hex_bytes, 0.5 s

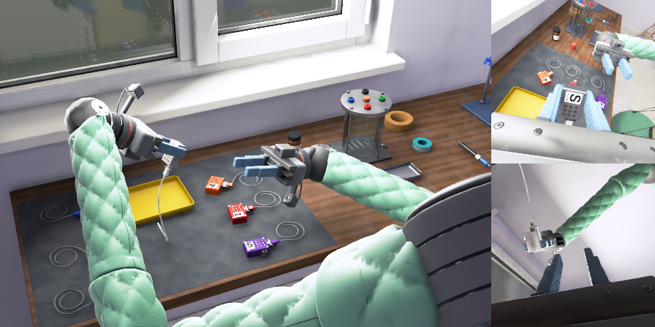R -2 756 1055, -83 -29 -48, 52 -9 -85, 36. L -151 729 1085, 70 58 42, 56 -8 -82, 34. Camera 951, 0 58 82, 100 0 0

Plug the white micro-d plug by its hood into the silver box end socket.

79D8A8717801800800ACD6E15C795F88C3777B8FFF
